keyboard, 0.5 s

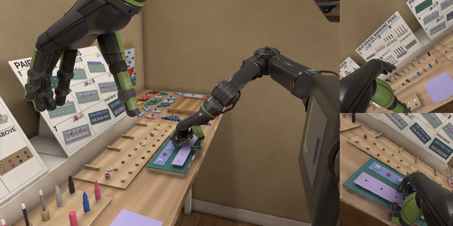R 54 412 771, -5 99 -14, -95 0 32, 14, tips 17 26 106, 17 68 108, 6 44 69, -10 41 61, -21 40 55. L -104 108 335, 0 100 0, 94 0 -33, 96, tips 15 12 123, 21 -106 124, 4 -106 125, -13 -107 122, -28 -104 102. Base. Camera 435, 0 34 94, 100 0 0

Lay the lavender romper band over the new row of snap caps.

R> a1 f2 w1 e1 x2
